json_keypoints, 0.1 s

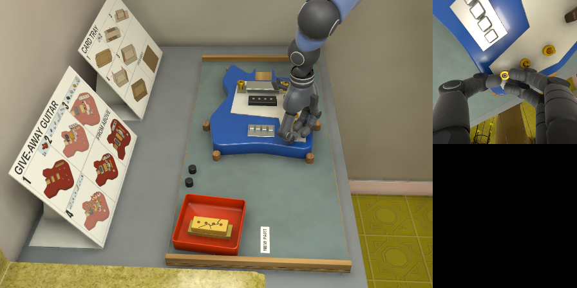R 659 -209 60, -1 0 -100, -38 -92 0, 6, tips 0 -17 158, 15 15 160, -15 9 159. Base. Camera 490 762 911, 29 -68 -67, -93 -35 -5
{"arm": {"points": [660.5, -209.7, 180.2, 664.0, -197.2, 60.2, 653.9, -221.6, 60.2], "thumb": [0.0, -17.0, 158.5], "index": [15.2, 14.8, 159.9], "middle": [-15.2, 9.1, 159.0]}, "base": [0.0, 0.0, 0.000]}

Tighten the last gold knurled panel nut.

{"arm": {"points": [660.3, -210.3, 180.7, 663.8, -200.3, 60.8, 655.4, -218.5, 60.7], "thumb": [0.0, -13.2, 156.8], "index": [15.2, 10.8, 158.9], "middle": [-15.2, 8.1, 159.1]}}
